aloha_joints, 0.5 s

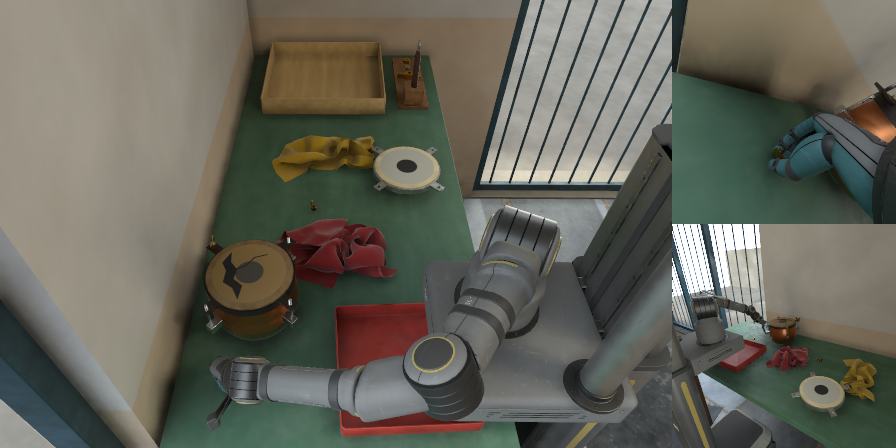R joints -63 89 -63 83 52 35 54, 558 87 13, 0 0 -100, 64 -77 0, 5, tips 13 29 104, 18 46 105, 3 48 106. Torso joints 586. Base. Camera 338 525 945, 1 -69 -73, -100 -1 0
[-1.096, 1.548, -1.096, 1.452, 0.904, 0.609, 0.944, 0.06, 0.013, 0.029, 0.104, 0.018, 0.046, 0.105, 0.003, 0.048, 0.106, 0.586, 0.000, 0.000, 0.000]

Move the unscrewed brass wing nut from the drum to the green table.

[-1.095, 1.549, -1.095, 1.451, 0.905, 0.608, 0.943, 0.09, 0.013, 0.028, 0.104, 0.018, 0.048, 0.105, 0.003, 0.050, 0.106, 0.585, 0.000, 0.000, 0.000]
